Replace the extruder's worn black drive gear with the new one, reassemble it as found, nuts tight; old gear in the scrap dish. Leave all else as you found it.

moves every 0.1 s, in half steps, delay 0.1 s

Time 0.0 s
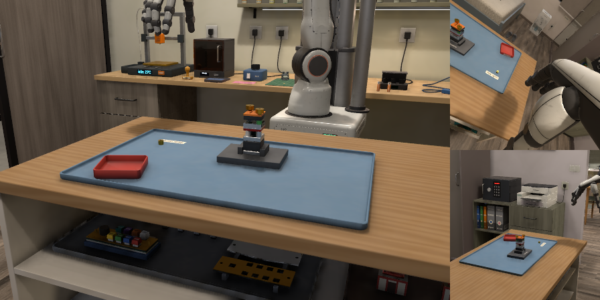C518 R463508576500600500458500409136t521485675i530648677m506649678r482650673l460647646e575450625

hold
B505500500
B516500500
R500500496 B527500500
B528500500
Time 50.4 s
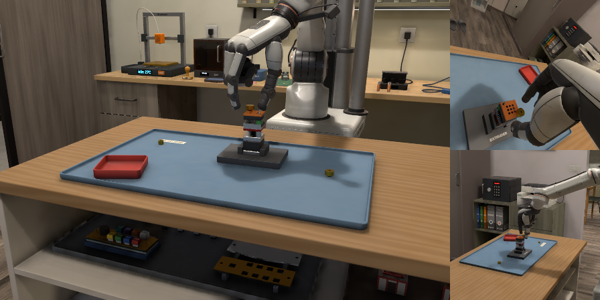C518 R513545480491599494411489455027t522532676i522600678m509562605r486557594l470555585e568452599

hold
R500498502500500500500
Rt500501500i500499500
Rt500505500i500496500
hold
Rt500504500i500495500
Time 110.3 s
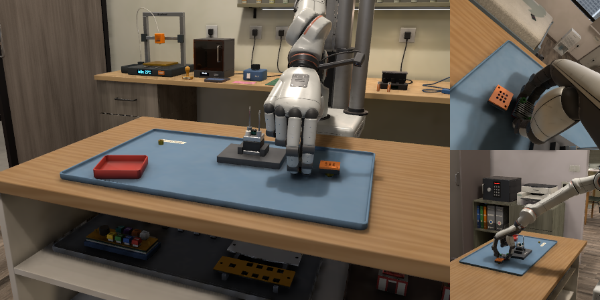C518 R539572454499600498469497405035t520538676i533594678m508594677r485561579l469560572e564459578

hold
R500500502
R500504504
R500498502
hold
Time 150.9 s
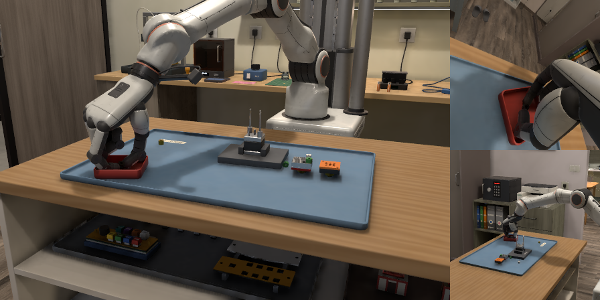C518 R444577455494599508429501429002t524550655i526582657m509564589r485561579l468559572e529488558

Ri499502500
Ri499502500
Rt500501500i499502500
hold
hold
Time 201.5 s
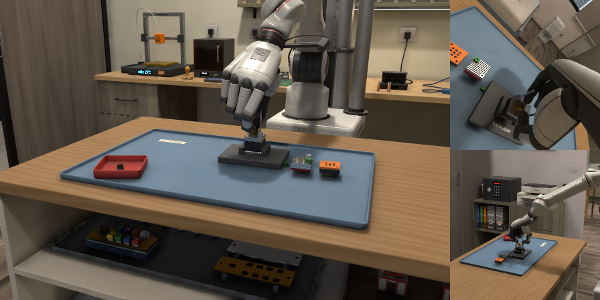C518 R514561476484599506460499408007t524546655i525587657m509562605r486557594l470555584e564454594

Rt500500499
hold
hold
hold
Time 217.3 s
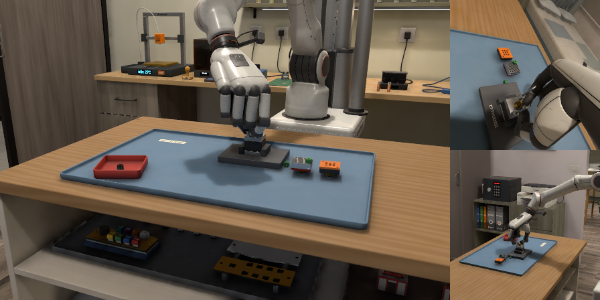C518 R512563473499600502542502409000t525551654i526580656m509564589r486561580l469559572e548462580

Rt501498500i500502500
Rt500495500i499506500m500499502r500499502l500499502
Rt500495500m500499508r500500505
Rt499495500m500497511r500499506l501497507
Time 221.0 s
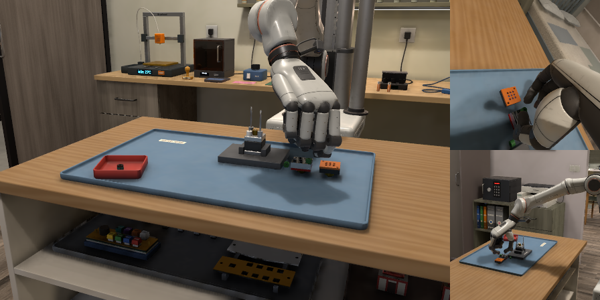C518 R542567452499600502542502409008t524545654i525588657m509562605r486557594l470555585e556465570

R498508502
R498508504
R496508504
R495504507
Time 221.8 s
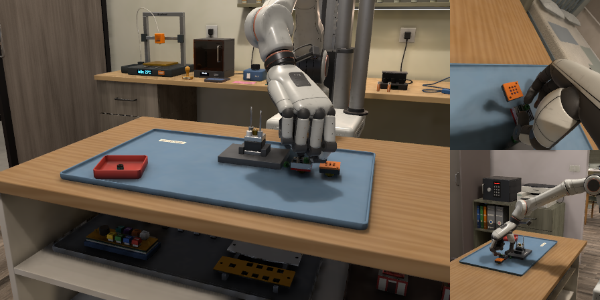C518 R540570453499600502542502409008t524545654i525588657m509562605r486557594l470555585e555465570

R491498509
R493498509
R493498509
hold
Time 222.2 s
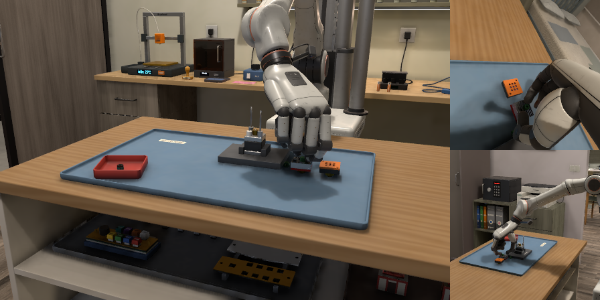C518 R538570455499600502542502409008t524545654i525588657m509562605r486557594l470555585e555465571

hold
R500498502
hold
R500496502
R502490500
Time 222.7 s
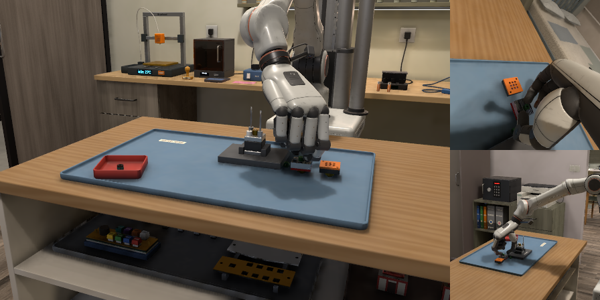C518 R538570455499600502542502409008t524545654i525588657m509562605r486557594l470555585e554465571

R502484500
R502480502
R500480502
hold
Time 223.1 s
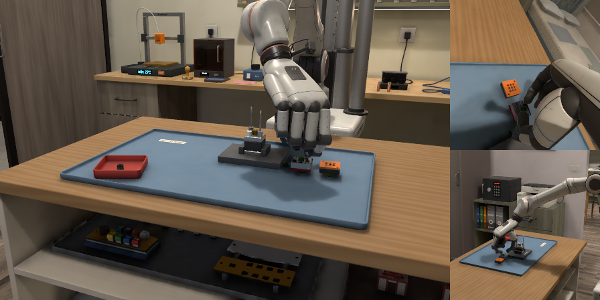C518 R538568455499600502542502409008t524545654i525588657m509562605r486557594l470555585e555464572

hold
R500498502
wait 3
R498488502
R498478502
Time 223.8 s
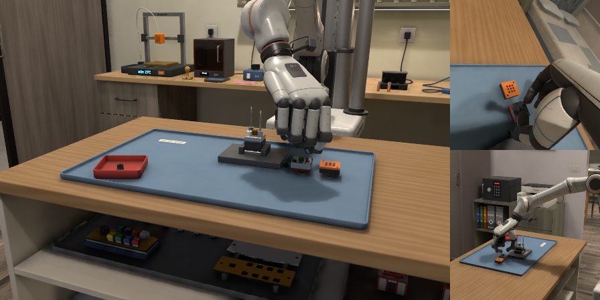C518 R538566455499600502542502409008t524545654i525588657m509562605r486557594l470555585e555464572

R500466502
R500462502
R500464502
R500472502
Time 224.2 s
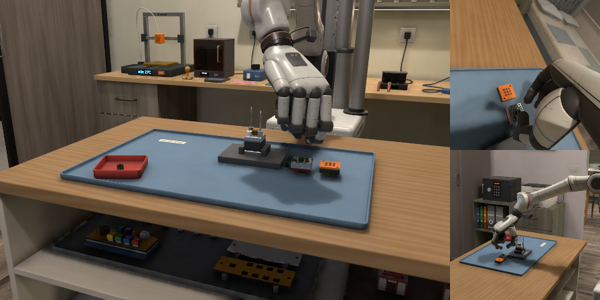C518 R538561455499600502542502409008t524545654i525588657m509562605r486557594l470555585e556463574

R500484502
hold
hold
hold
Rt500496506i499505507m500500506
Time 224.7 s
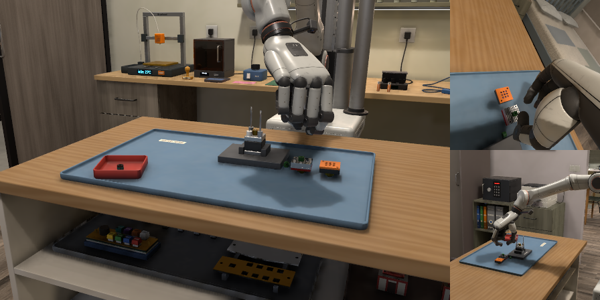C518 R538556455499600502542502409008t524545654i525588657m509562605r486557594l470555585e556462575

Rt500480518i498524519m498507531
Rt500457522i501544521m497537561
Rt499452514i507549510m498567560
Rt498463502i506532500m502577536
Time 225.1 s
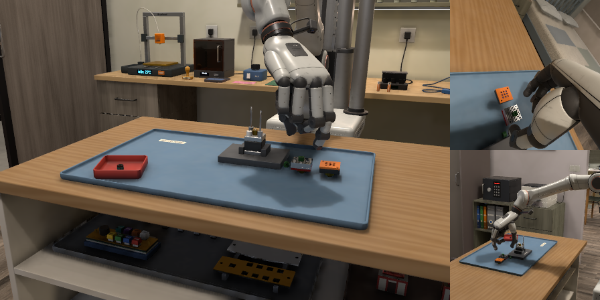C518 R538557455499600502542502409070t524513677i525626679m507582657r486557594l470555585e556462575

Rt498482498i507511499
Rt498491498i504504499m502523501
hold
hold
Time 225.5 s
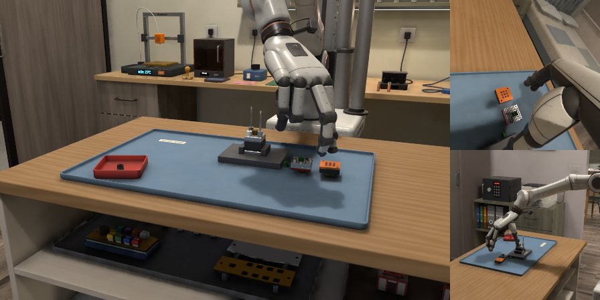C518 R538557455499600502542502409136t521485675i533646678m509648678r486557594l470555585e556462575

R500502500498514500500t500503501i501499500m500498500
R500506500498528500500t500508502i501494500m500492500
R500504502498532500500t500511501i501492499m500489499
R500506502498532500500t500512501m500489500
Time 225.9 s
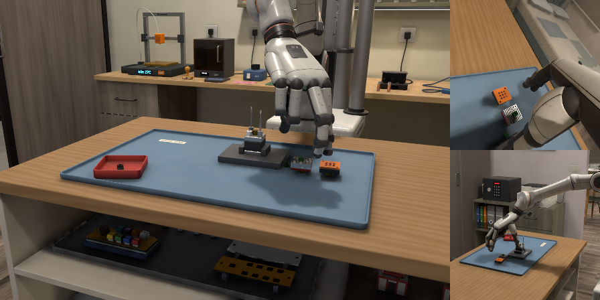C518 R538558455500600501530501404130t521490677i533638680m509643678r486557594l470555585e557461576

R500506500496532500500t500510500i500493499m500488500
R500506500498532500500t500510500i500489500m500488500
R500504502498532502500t500510500i500488500m500488500
R500506502498532502500t500510500i500488500m500488500
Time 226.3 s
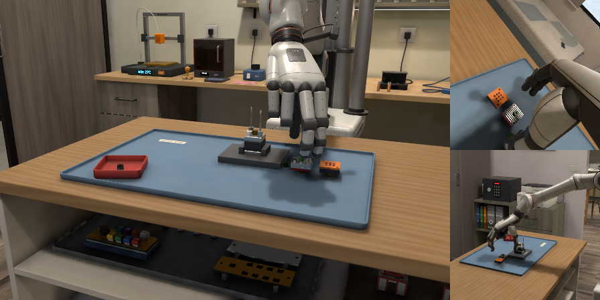C518 R538559454500600500508500400106t521502677i534629678m509629678r486557594l470555585e560459580

R502506502498530500500t500510500i500488500m500488500
R500506500498530500500t500509500i500488500m500488500
R502506500498532502500t500509500i500488500m500488500
R500504500498530502500t500509500i500495500m500490500
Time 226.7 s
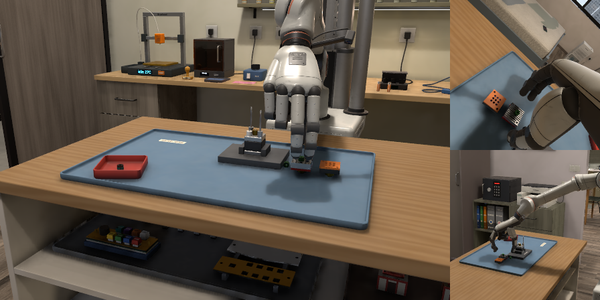C518 R538561454500600499481499402074t521516677i534611678m509612678r486557594l470555585e563458582

R500502502498518502500t500509500i500495500m500495500
R500500502t500499500i500499500m501500500
Rt500502499i500495499m500497499r500500499l501500499
Rt500502500i500498500m500499500l501500500
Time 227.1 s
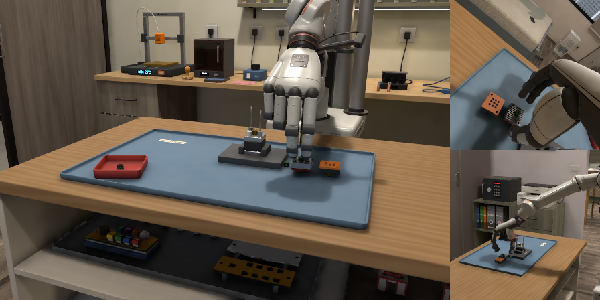C518 R539562454499600498470498405060t521524677i534605678m509605678r486557594l470555585e564458582

Rt500506500i500499500
Rt500501500
Rt500506499i500497499m500497499r500500499l500500499
Rt500502500i500499500m500499500r499500500l499500500
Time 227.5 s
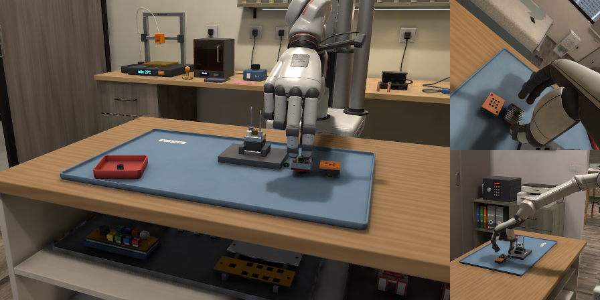C518 R539562454499600498470498405055t521527677i534603678m509604678r486557593l470555585e565458582

Rt500507499i500497500m500497499r500500498l500500499
Rt500500501i500502501m500502501r500500501l500500501
Rt500499500
hold
hold
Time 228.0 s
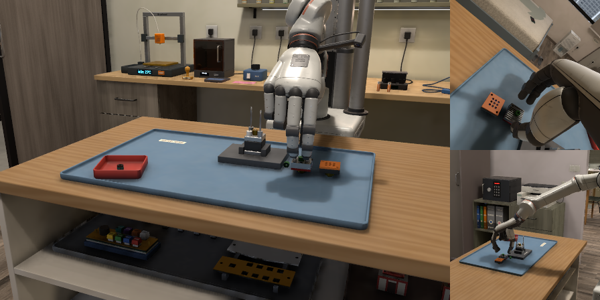C518 R539562454499600498470498405052t521530677i534603678m509603678r486557594l469555585e565458582

R500508502
R500518502
R500530502
R500536502
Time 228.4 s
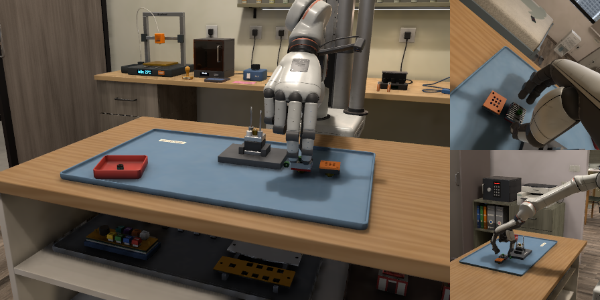C518 R539565454499600498470498405053t521529676i534603678m509604678r486557594l469555585e564458581

R500534502
R498524502498500500500
R498510502
hold
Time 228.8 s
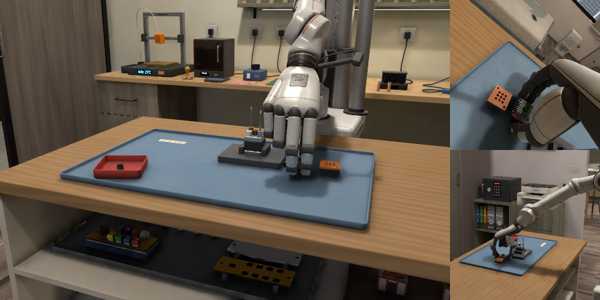C518 R539571454499600498470498405053t521529676i534603678m509604678r486557594l469555585e564459578

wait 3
Rt500505500i500494500m500494500
hold
Ri500494499m500494499
Rt500504500i500494499m500494499
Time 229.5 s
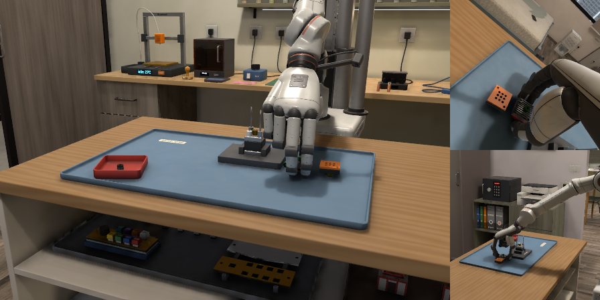C518 R539572454499600497470497405044t521533676i534599678m509599678r486557594l469555585e564460578

Ri500495500m500495500
Rt500504500m500496500
Rt500502500i500501500m501500500
Rt500508499i499498499m500498499r500500497l501500497
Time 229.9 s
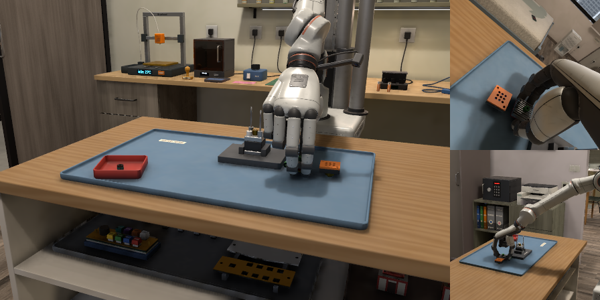C518 R539572454499600497470497405037t522535677i534594678m509594678r486557594l469555585e564459578

Rt501514497i499494498m500495498r500500496l501501496
Rt501515496i499493498m499493497r500500496
Rt501516496i499491498m499491497r500500496l501501496
Rr500500496
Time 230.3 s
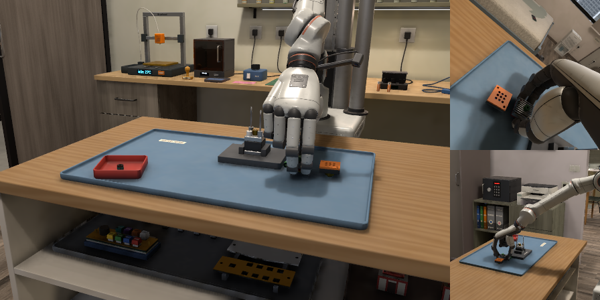C518 R539572454499600497470497405035t522538676i533594678m509594677r486557590l470556581e564460578

Rr500500496l501501497
Rr500501496l500501497
hold
R500492502r499501496l500501497
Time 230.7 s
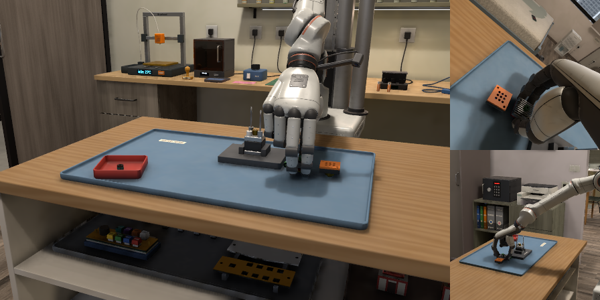C518 R539572454499600497470497405034t522538676i533593678m508593677r486558585l470558576e564459578

R500484502
R500466502r499501497l500501497
R498444502
R494422505r500502498
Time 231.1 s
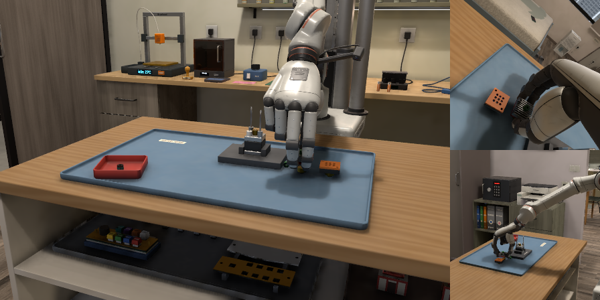C518 R539567454499600497470497405034t522538676i533593678m508593677r486559581l469559573e564459580

R491406511
R484400518
R471402529502502500500
R453424545
